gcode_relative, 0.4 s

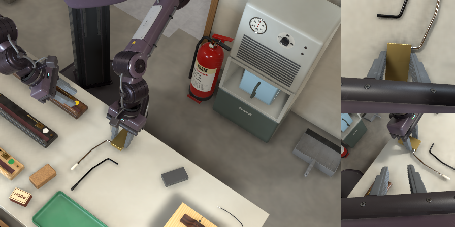R 555 -191 166, 20 65 -73, 95 -30 -1, 32. L 646 -65 19, 16 -21 -96, -78 -62 1, 40. Camera 1333 -270 1208, -51 27 -82, 32 94 11

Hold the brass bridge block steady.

T1 G91 G1 X-0.4 Y-0.1 Z0.2
T2 G91 G1 X-0.7 Y-0.3 Z-3.8 A0.0 B0.0 C0.0 S65.6
